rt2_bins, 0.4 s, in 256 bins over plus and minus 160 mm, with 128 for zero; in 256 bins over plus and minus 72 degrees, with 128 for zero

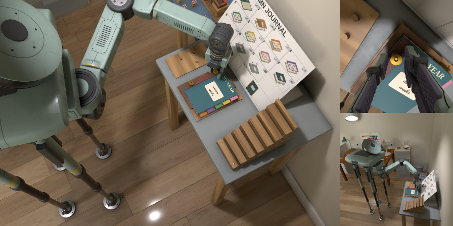R 714 105 835, 0 0 -100, 79 -61 0, 27. Base. Camera 425 -567 2198, 5 37 -93, 98 -22 -3

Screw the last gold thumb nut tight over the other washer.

0 128 128 129 127 128 193 254 128 128 128
